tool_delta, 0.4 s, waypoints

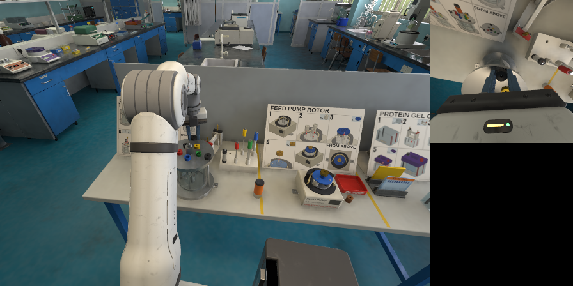R -88 481 678, 0 100 1, 98 0 20, 25. Base. Head -80 37. Camera 1458, 0 60 80, 100 0 0

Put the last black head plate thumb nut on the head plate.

R500500499500500498515 B500500500
